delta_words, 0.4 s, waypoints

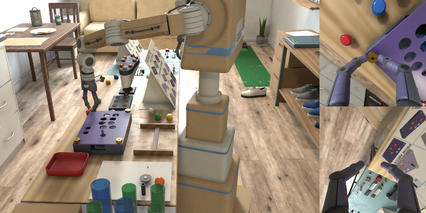R 137 587 1941, 0 100 0, -92 0 -39, 36, tips 0 -27 146, 0 26 147. L -334 671 1423, 0 100 1, 74 1 -67, 19, tips 0 18 146, 0 -17 147. Base. Camera 749, -1 43 90, 100 2 0

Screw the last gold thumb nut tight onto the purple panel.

R right 0 tipaway 0 close 1i500500500 L down 2 tipaway 0 close 15t500487494i500519493 B500500500
